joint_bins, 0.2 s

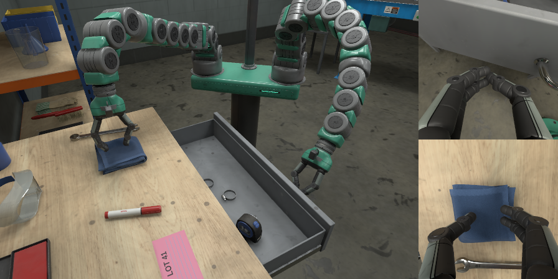R joints -4 25 6 -2 5 33 42, 883 -245 212, 22 10 -97, 66 -75 7, 42, tips 0 -30 145, 12 29 146, -12 29 147. L joints -11 14 36 20 3 8 0, 758 309 37, 60 -37 -71, -52 -85 0, 0, tips 0 5 145, 12 -4 146, -12 -5 146. Camera 1422 225 694, -77 -25 -59, -29 96 -3

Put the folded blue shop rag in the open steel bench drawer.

127 127 129 132 127 124 127 86 128 128 128 128 128 128 128 128 128 128 128 128 128 128 128 128 0 128 128 128 128 128 128 128 128 128
